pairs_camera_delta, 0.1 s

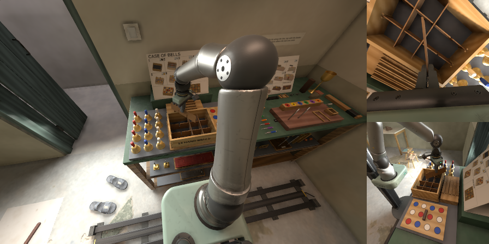R -4 -72 725, 0 63 78, -62 61 -49, 2. Camera 703, 0 -63 -77

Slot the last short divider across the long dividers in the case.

position x=-4 y=+13 z=-9 rotation rx=-0.5 ry=+5.4 rz=+6.6 grip=-2
